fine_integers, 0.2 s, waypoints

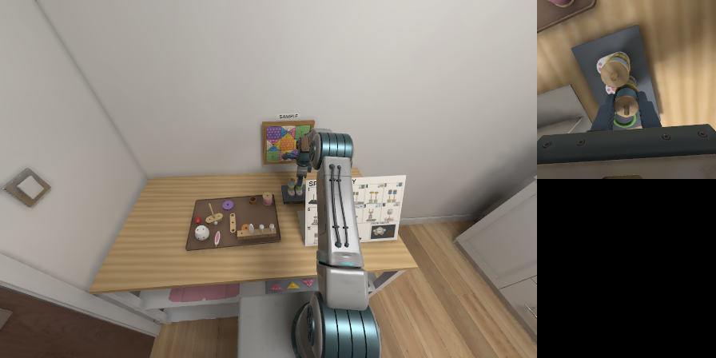R 699 -66 859, -1 0 -100, 98 -22 -1, 30. Base. Camera 5 145 1562, 71 -5 -70, -7 -100 0
69886,-6649,85859,-24477,-19608,152,3035,0,0,0

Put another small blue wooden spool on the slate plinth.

69889,-6645,85873,-24476,-19608,150,4135,3,2,3
